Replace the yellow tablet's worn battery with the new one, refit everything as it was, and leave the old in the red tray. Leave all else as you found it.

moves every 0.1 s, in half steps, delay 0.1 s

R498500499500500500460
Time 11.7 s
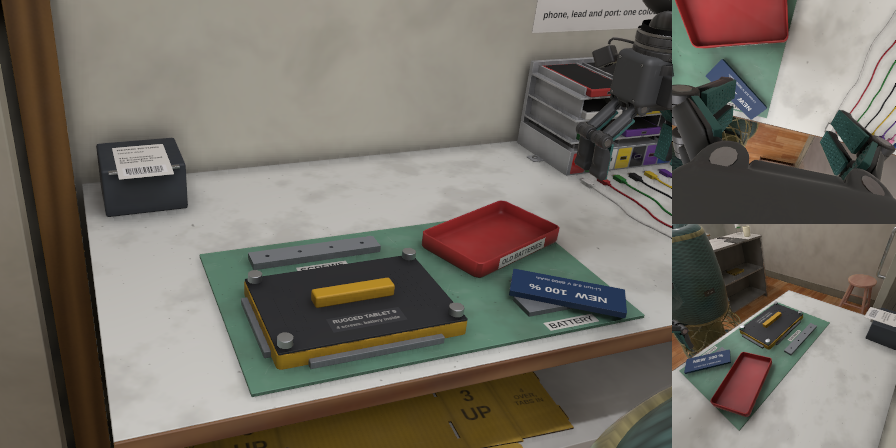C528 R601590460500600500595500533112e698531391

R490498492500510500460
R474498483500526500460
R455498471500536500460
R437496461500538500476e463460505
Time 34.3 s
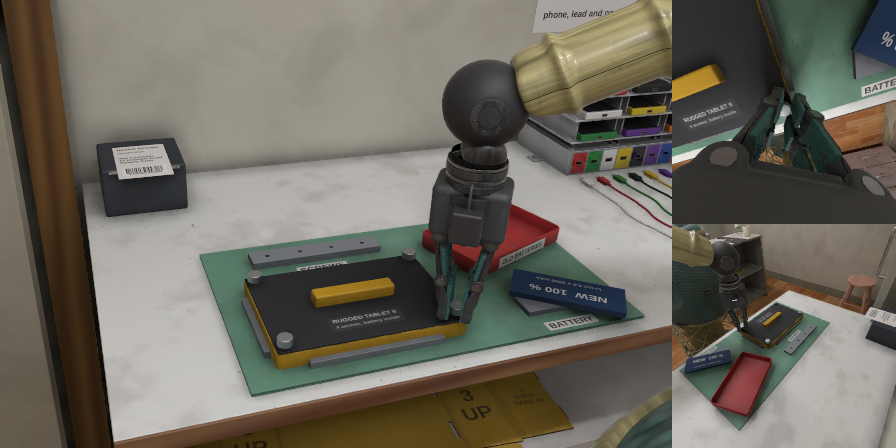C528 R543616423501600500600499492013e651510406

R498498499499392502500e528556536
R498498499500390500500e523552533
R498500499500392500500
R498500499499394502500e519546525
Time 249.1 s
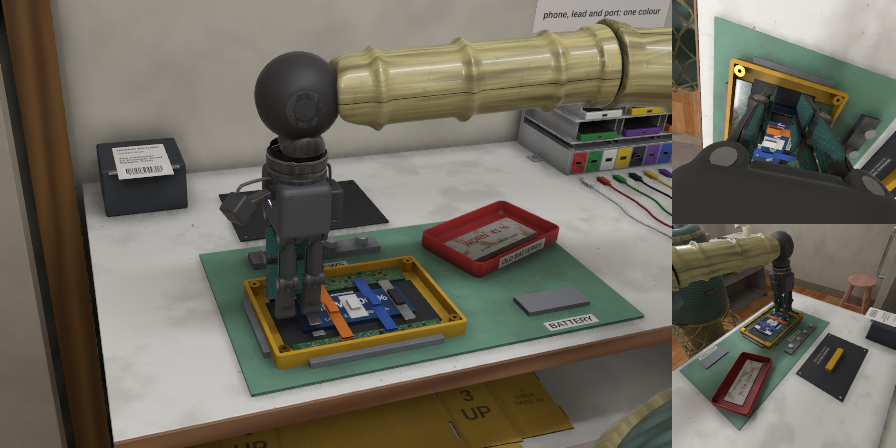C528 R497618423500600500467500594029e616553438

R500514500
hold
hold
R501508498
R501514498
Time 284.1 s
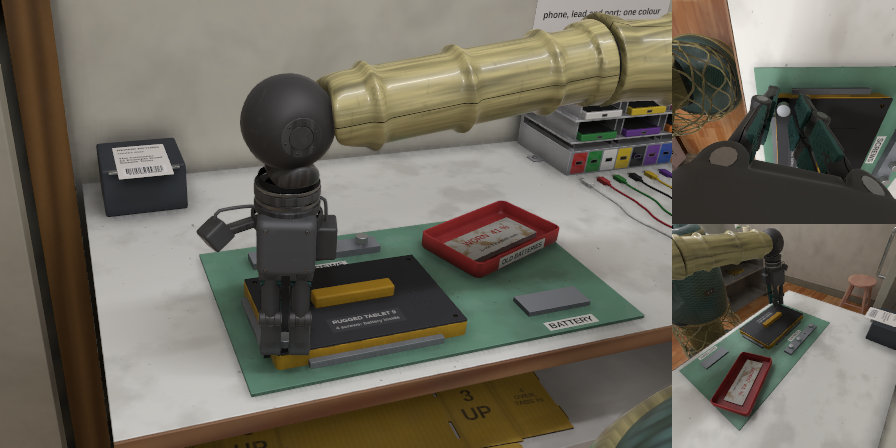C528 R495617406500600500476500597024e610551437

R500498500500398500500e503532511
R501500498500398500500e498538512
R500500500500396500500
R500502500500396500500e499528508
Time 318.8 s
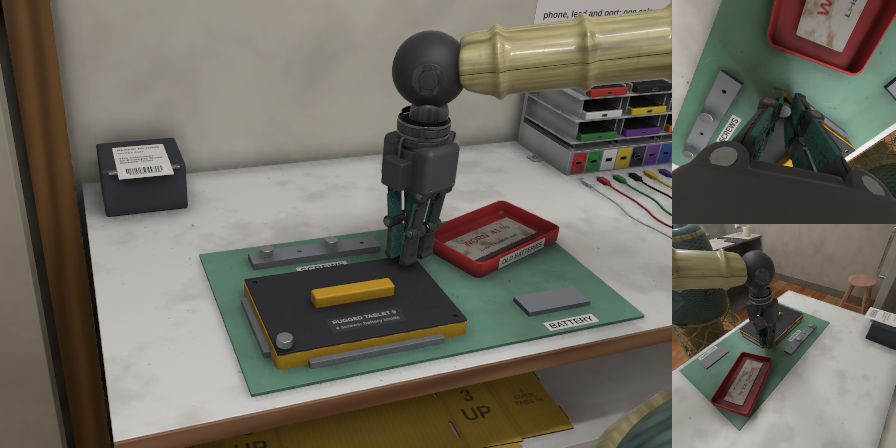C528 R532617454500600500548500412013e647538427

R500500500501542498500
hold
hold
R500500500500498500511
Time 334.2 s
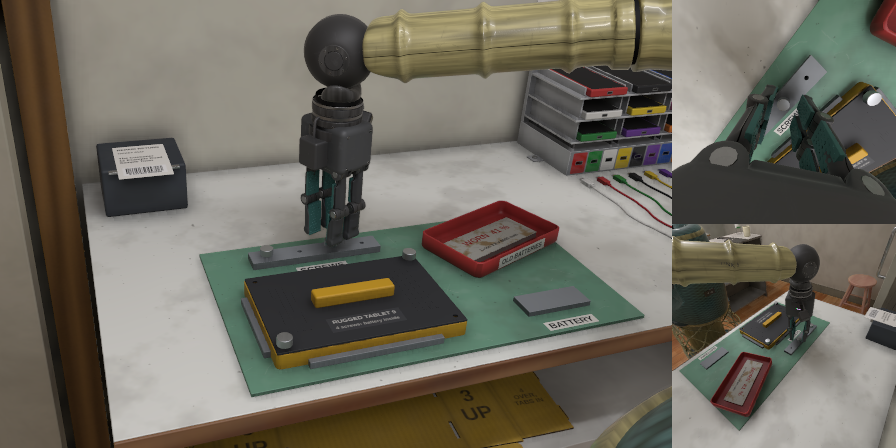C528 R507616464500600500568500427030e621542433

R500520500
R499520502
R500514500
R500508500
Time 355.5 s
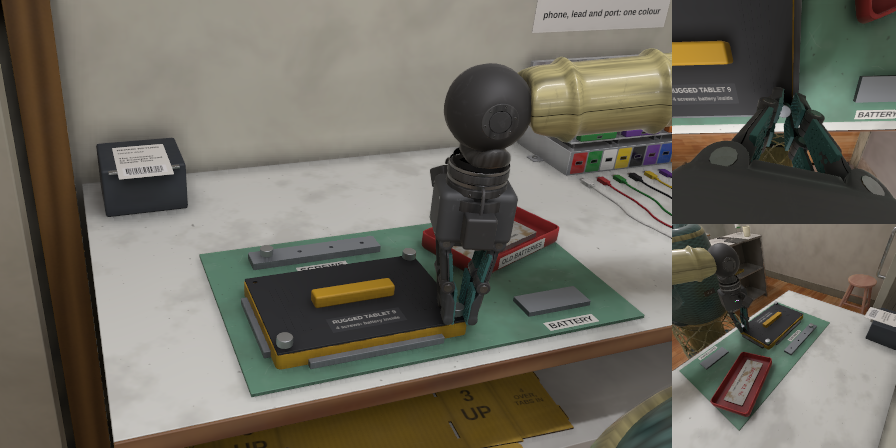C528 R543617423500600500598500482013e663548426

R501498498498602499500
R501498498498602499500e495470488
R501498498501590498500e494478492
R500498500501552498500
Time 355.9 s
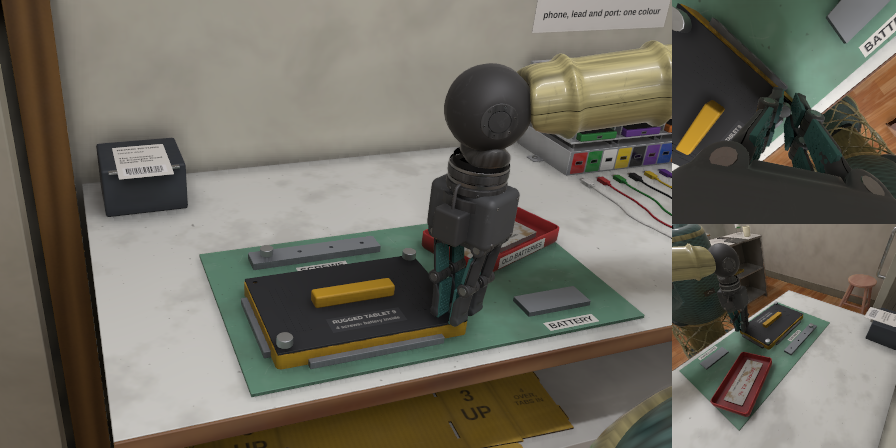C528 R543617423500600500560500420013e662542424

hold
R500498500500502500500
hold
R500498500500500500511
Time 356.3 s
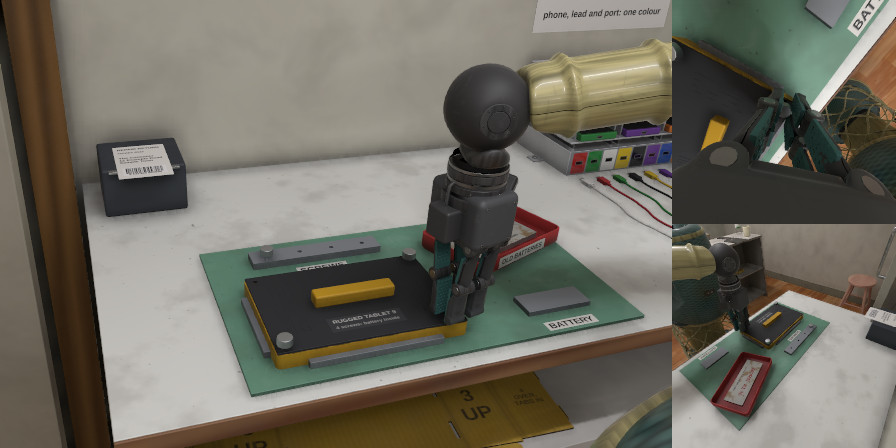C528 R543617423500600500553500416013e662542423

hold
R499500497500484500500
R499500497500446500500e500516506
R500500500500412500500
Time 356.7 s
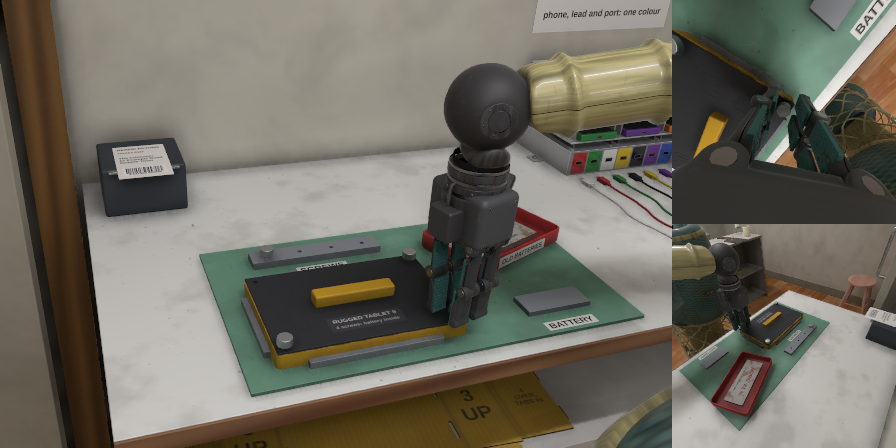C528 R543617422500600500568500427024e662543424

R500500500500398500500e503528511
R498500499500396500500e502532513
R498500499500396500500e500532513
R500500500500396500500
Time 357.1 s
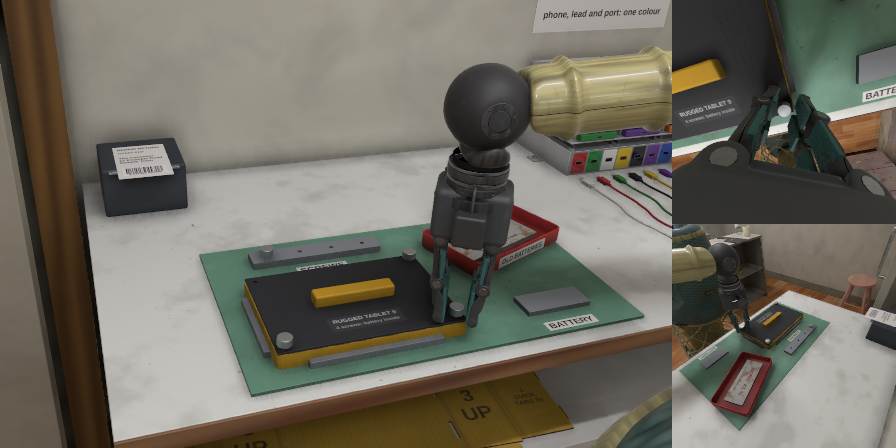C528 R543617423500600500600500497024e663550426

R500500500500398500500e501526511
R500500500500398500500
R500502500500396500500e501526509
R499500497500396500500e499530510
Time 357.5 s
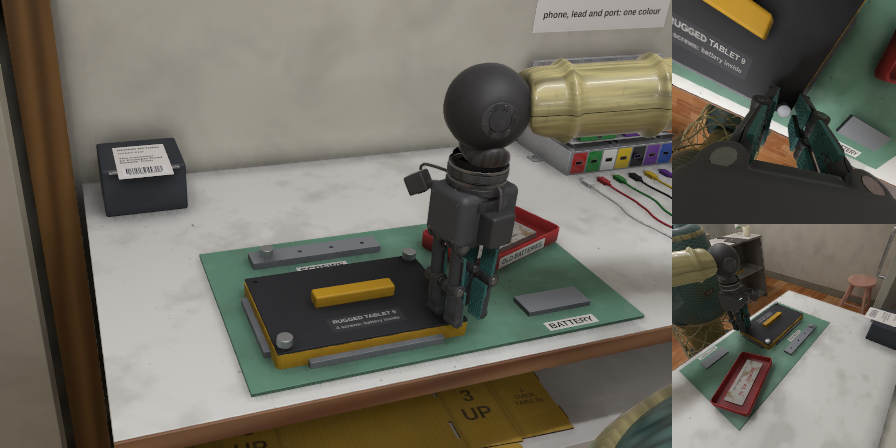C528 R543617423500600500572500569024e663555428

R498498499500396500500
R500500500500396500500e502522507
R500500500502398501500e502524507
R500500500500398500500e499526508
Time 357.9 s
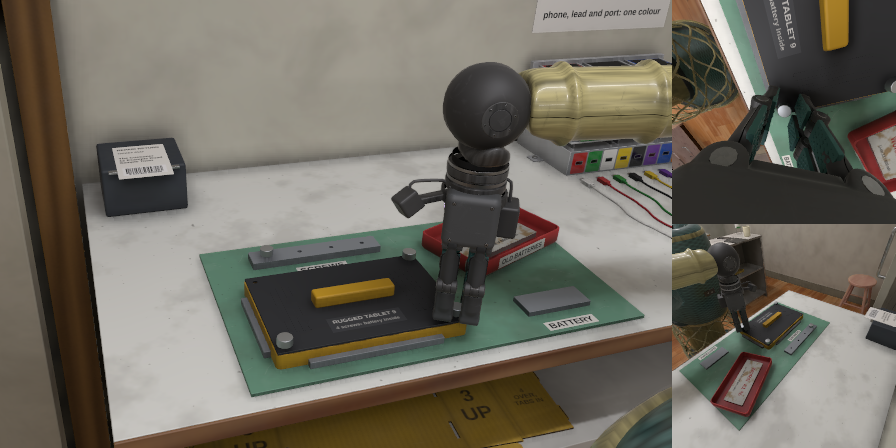C528 R543617423500600500501500600024e663560430

R498498499500396500500
R498500499500396500500e498524508
R500500500500396500500
R500502500500396500500e500522506
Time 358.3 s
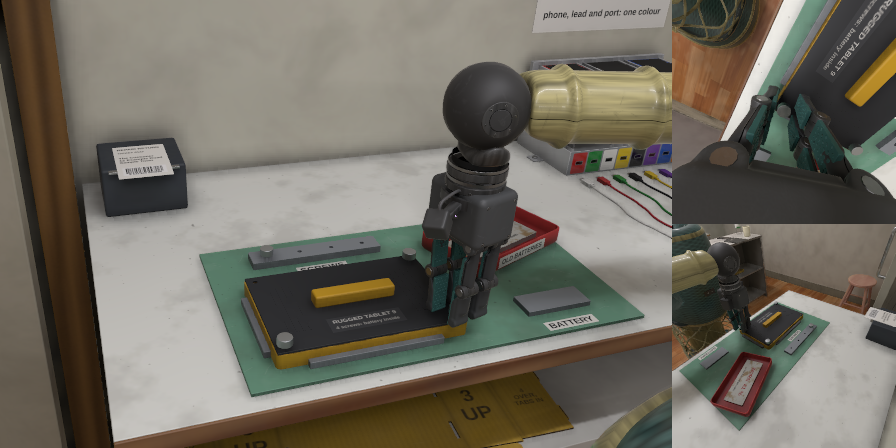C528 R543617423500600500429500570024e663565432

R499500497500398500500
R499500497500398500500e498522506
R500500500500396500500
R500500500500398500500e503520505
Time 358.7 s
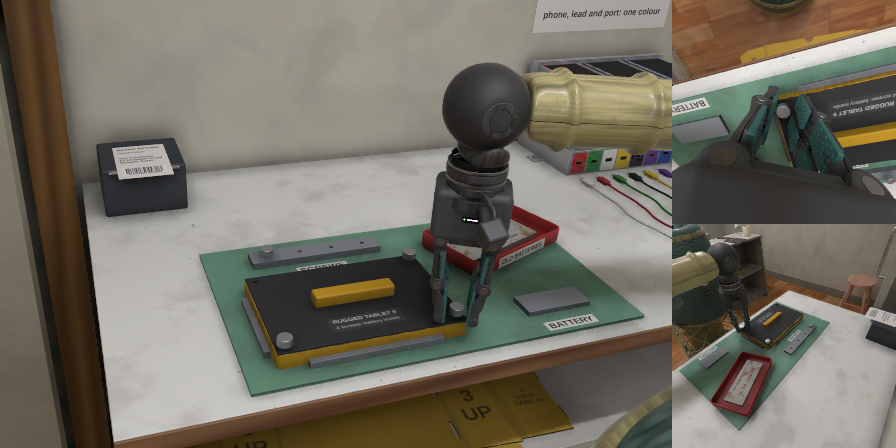C528 R543617423500600500400500498024e662569433

R498498499499402502500e498524506
R498500499500402500500
R500500500500402500500e501518504
R501500498500402500500e496524505
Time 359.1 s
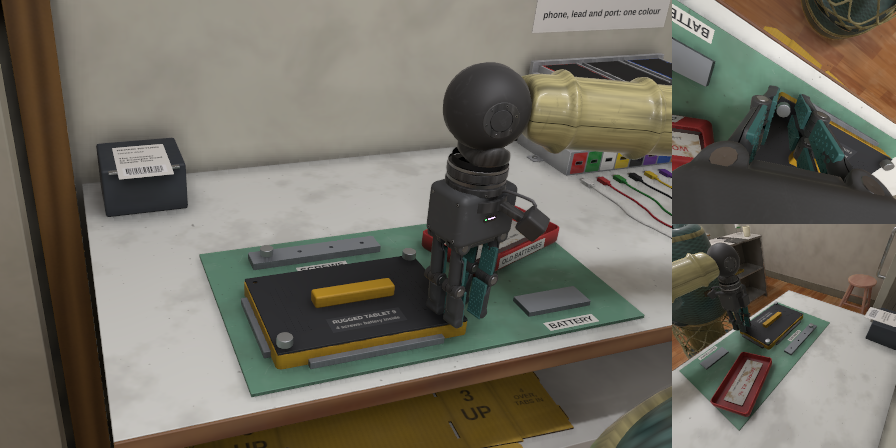C528 R543617423500600500428500430024e662574434

R500500500500402500483
R500500500500426500500e501512503
R498498499500468500500
R498500499500518500500
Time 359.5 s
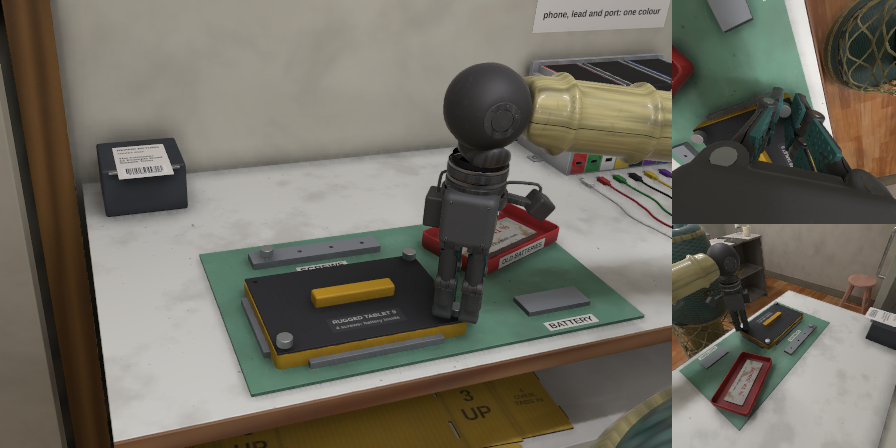C528 R543617423500600500473500404013e661577434

R498500499500566500500e505488497
R500500500500592500500e503490497
R500500500500600500500
R500500500500600500500e502478494
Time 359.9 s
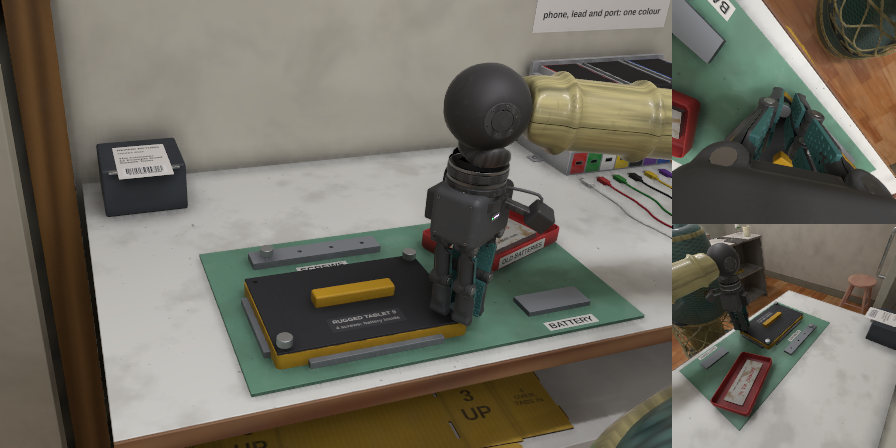C528 R543617423500600500422500437013e662573434

R498500499500598500500e501484496
R498500499500598500500e501484496
R498500499500600500500e501482496
R498500499500600500500
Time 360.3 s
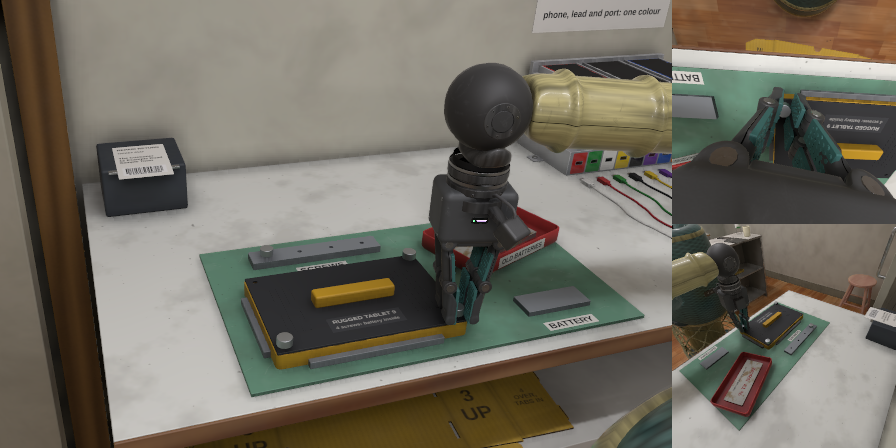C528 R543617423500600500400500509013e662569433

R500500500500598500500e502480494
R500500500498598499500e499486496
R500500500498600499500e497482495
R498500499500602500500e500476494
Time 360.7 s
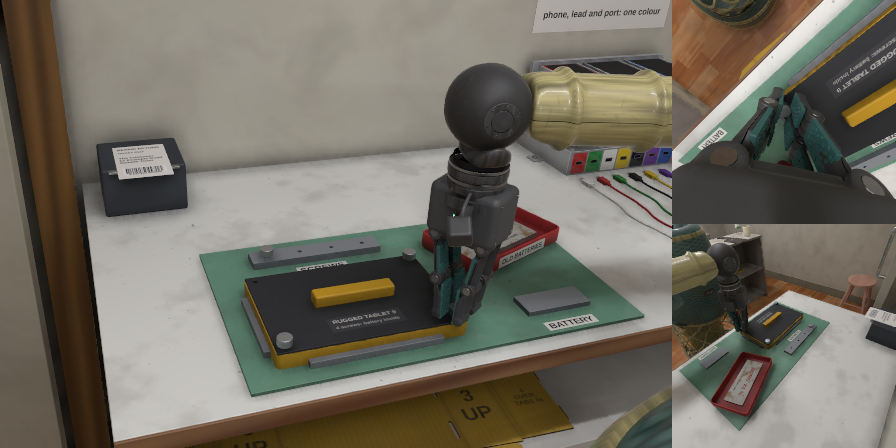C528 R543617423500600500434500575013e663565431

R498500499501604498500e499478496
R498500499501604498500
R500500500500604500500e502478492
R500500500500604500500e500482494
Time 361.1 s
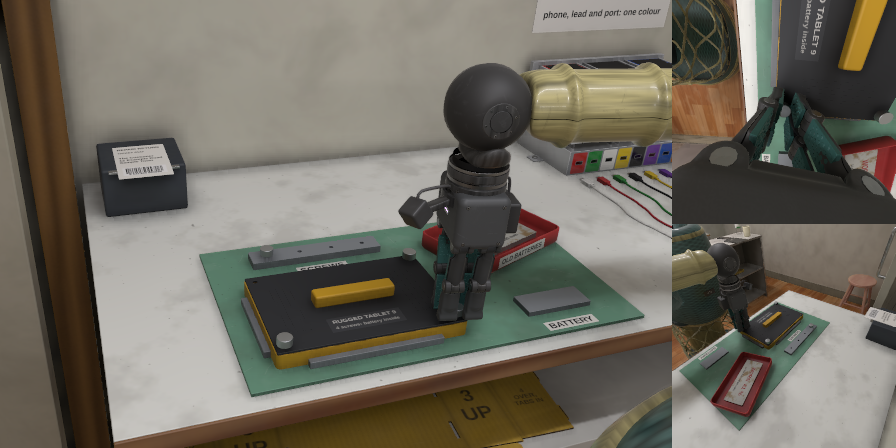C528 R543617423500600500508500600013e663560430

R500500500500604500500e500480494
R500500500500604500500
R500500500498604499500e499476491
R500500500498604499500e498480493
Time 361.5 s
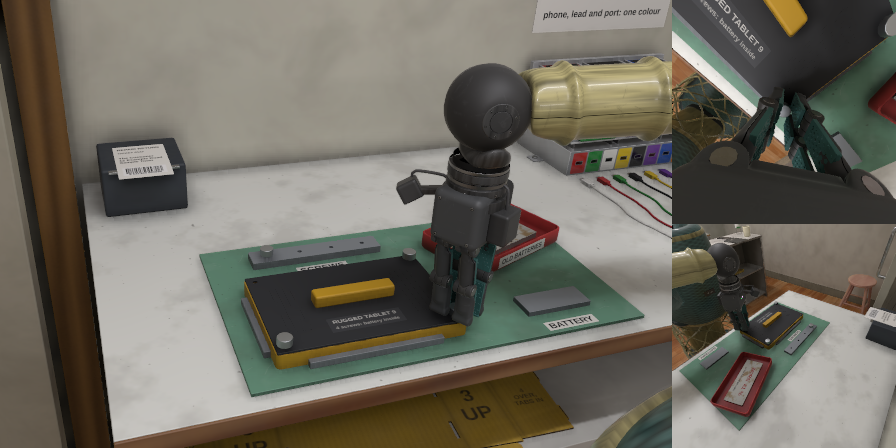C528 R543617423500600500577500564013e663554428

R500500500500602500500e498478493
R500500500500602500500e499476491
R500500500500604500500e497474491
R500500500500604500500e497476491
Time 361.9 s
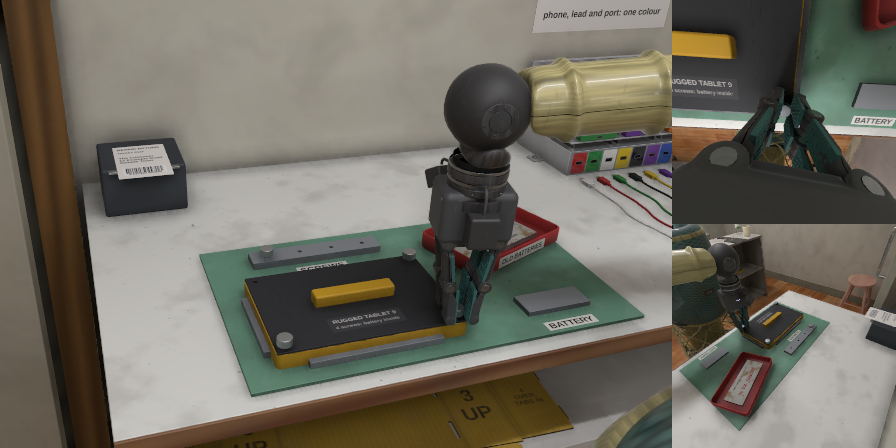C528 R543617423500600500600500490013e663549426

R500500500500604500500
R500500500498604499500e495470488
R500500500498600499500e495474490
R500500500500568500500
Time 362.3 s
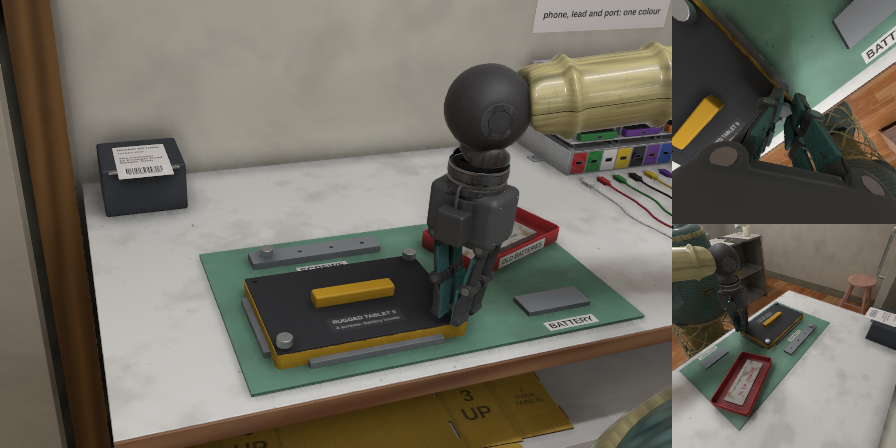C528 R543617423500600500563500423013e662543424

R500500500501526498500
hold
R500500500500500500500
hold
R500500500500500500511
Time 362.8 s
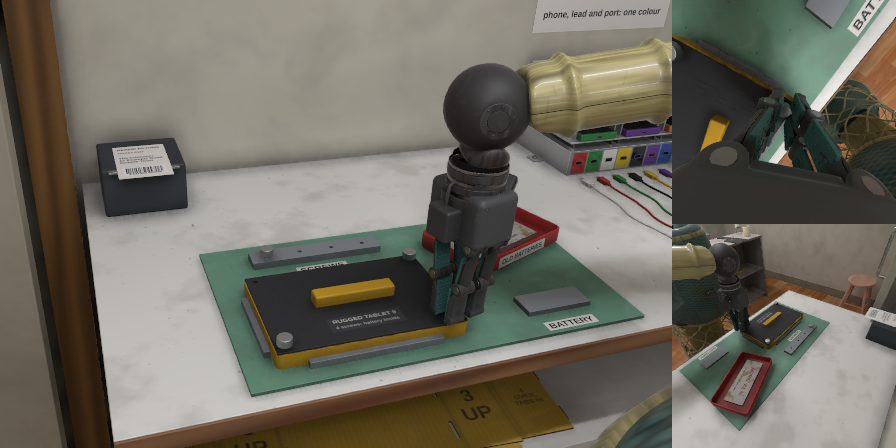C528 R543617423500600500554500416013e662541423

hold
R500500500500496500500
R499500497500462500500e502516507
R498500499500422500500e503528511
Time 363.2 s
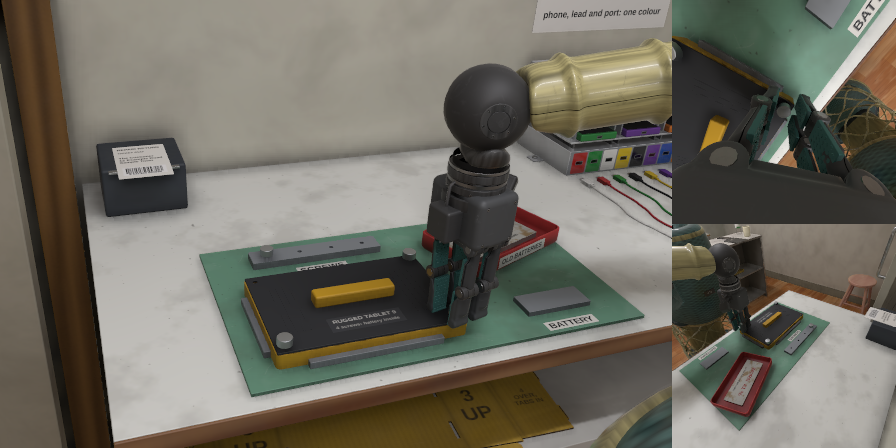C528 R543617423500600500558500419024e662543424

R500500500500402500500e503530511
R500498500500398500500e503528511
R498500499500396500500e498528512
R498502499500396500500e501528511
